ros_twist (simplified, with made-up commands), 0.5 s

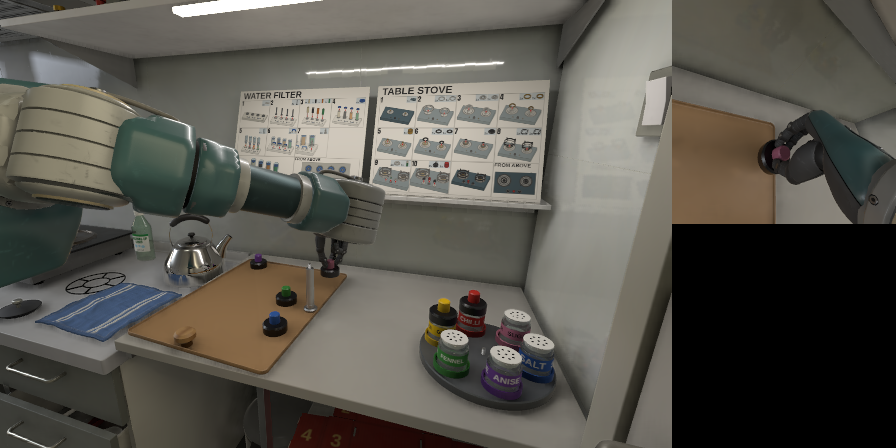R 671 -213 940, 0 0 -100, 89 -46 0, 15, tips 15 31 124, 24 60 126, 5 62 125, -10 39 60, -21 40 54. Base. Camera -174 -502 1303, 92 29 -27, 31 -95 0

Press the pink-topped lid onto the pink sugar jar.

twist: {linear: {x: -0.072, y: -0.213, z: 0.061}, angular: {x: 0.00, y: 0.00, z: -0.32}}
gripper: {position: 0.001}
thumb: {thumb_x: 0.000, thumb_y: 0.000, thumb_z: 0.000}
index: {index_x: 0.000, index_y: 0.000, index_z: 0.000}
middle: {middle_x: 0.000, middle_y: 0.000, middle_z: 0.000}
ring: {ring_x: 0.000, ring_y: 0.002, ring_z: -0.003}
little: {little_x: -0.001, little_y: 0.002, little_z: -0.004}
cmd_vel: {linear: {x: 0.000, y: 0.000}, angular: {z: 0.000}}
